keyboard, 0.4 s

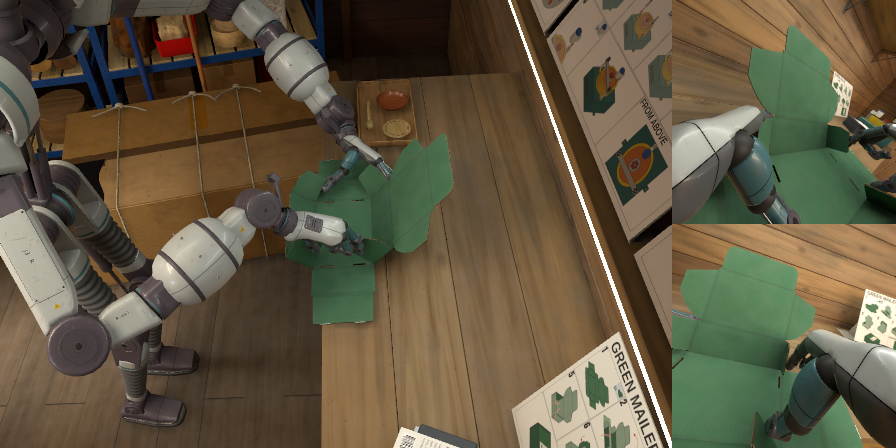R -64 1214 1062, 20 95 23, 96 -14 -25, 59, tips 22 4 153, 22 112 155, 9 55 93. L -6 1248 1275, -22 49 -84, -97 0 25, 119, tips 22 32 141, 30 -148 142, 6 -148 143. Base. Camera 1278, -4 73 68, 100 5 0

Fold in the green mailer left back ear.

R> a3 s11 thumb -1 1 0 L> index 1 1 0
